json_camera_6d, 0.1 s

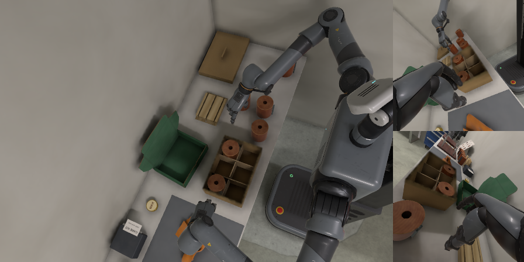R 194 -84 1435, 10 37 92, -71 68 -19, 57, tips 17 -3 124, 28 95 125, 6 44 74, -13 40 66. L 52 327 1194, 15 36 92, -23 92 -32, 26, tips 16 -25 124, 25 -68 125, 6 -68 125, -13 -40 67. Base. Camera 1468, -14 -37 -92
{"right": {"position": [0.194, -0.084, 1.435], "rotation": [0.696, 0.638, -0.330, -0.711, 0.677, -0.191], "gripper": 0.057, "thumb": [0.017, -0.003, 0.124], "index": [0.028, 0.095, 0.125], "middle": [0.006, 0.044, 0.074], "ring": [-0.013, 0.040, 0.066]}, "left": {"position": [0.052, 0.327, 1.194], "rotation": [0.961, 0.166, -0.220, -0.233, 0.917, -0.325], "gripper": 0.026, "thumb": [0.016, -0.025, 0.124], "index": [0.025, -0.068, 0.125], "middle": [0.006, -0.068, 0.125], "ring": [-0.013, -0.040, 0.067]}, "base": [0.000, 0.000, 0.000]}

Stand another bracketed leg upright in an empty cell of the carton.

{"right": {"position": [0.238, -0.110, 1.441], "rotation": [0.787, 0.532, -0.312, -0.606, 0.761, -0.232], "gripper": 0.057, "thumb": [0.016, -0.003, 0.124], "index": [0.028, 0.095, 0.125], "middle": [0.006, 0.044, 0.075], "ring": [-0.013, 0.040, 0.066]}, "left": {"position": [0.052, 0.327, 1.194], "rotation": [0.961, 0.166, -0.219, -0.233, 0.916, -0.326], "gripper": 0.026, "thumb": [0.016, -0.025, 0.124], "index": [0.025, -0.068, 0.125], "middle": [0.006, -0.068, 0.125], "ring": [-0.013, -0.040, 0.067]}, "base": [0.000, 0.000, 0.000]}
